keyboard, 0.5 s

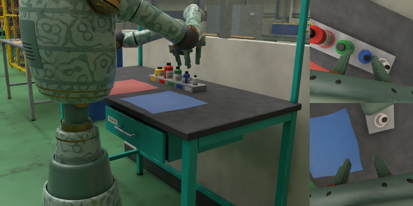R 170 224 1519, 0 100 0, 82 0 57, 52. L 148 261 1688, 24 90 35, 73 7 -69, 51. Base. Camera 1242, 0 26 96, 100 0 0

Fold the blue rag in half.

L> a19 r9 e19 j6
